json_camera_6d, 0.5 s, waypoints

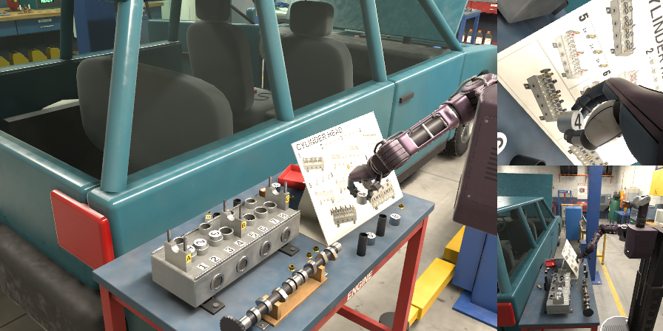R 319 82 1371, 23 74 63, -74 -29 61, 23, tips 13 20 104, 20 56 105, 5 55 105, -8 34 48, -18 34 44. Base. Camera 1559, 2 -91 -41
{"arm": {"position": [0.319, 0.082, 1.371], "rotation": [-0.638, 0.604, -0.478, -0.736, -0.295, 0.610], "gripper": 0.023, "thumb": [0.013, 0.020, 0.104], "index": [0.020, 0.056, 0.105], "middle": [0.005, 0.055, 0.105], "ring": [-0.008, 0.034, 0.048], "little": [-0.018, 0.034, 0.044]}, "base": [0.000, 0.000, 0.000]}

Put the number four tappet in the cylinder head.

{"arm": {"position": [0.211, 0.063, 1.302], "rotation": [-0.408, 0.673, -0.617, -0.902, -0.194, 0.385], "gripper": 0.008, "thumb": [0.014, 0.035, 0.100], "index": [0.019, 0.048, 0.103], "middle": [0.005, 0.047, 0.102], "ring": [-0.008, 0.035, 0.047], "little": [-0.018, 0.035, 0.043]}, "base": [0.000, 0.000, 0.000]}
